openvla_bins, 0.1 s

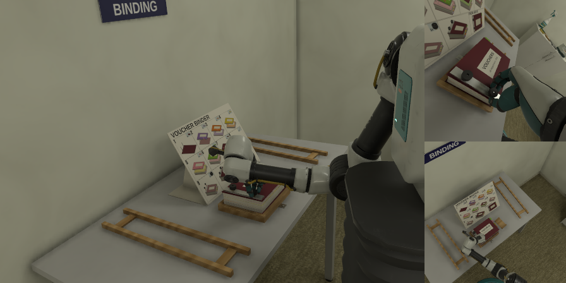R 137 166 1214, 9 93 36, 54 -35 76, 20, tips 13 30 124, 24 66 125, 6 64 125, -10 43 56, -22 42 51. Base. Camera 696, -9 -93 -36

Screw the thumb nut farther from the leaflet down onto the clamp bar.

128 128 128 125 95 116 72 128 127 128 128 128 128 128 128 128 128 128 128 128 128 128 128 128 128
